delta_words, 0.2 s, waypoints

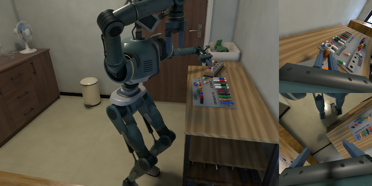R 152 247 928, 0 100 0, 58 0 82, 110. L 570 583 1599, 38 38 -84, -91 1 -41, 16. Base. Camera 1486, -2 45 89, 100 5 0

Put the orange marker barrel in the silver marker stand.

R right 1 away 1 tipaway 0 L right 2 down 4 away 6 tipaway 1 tipleft 1 close 16 B500500500
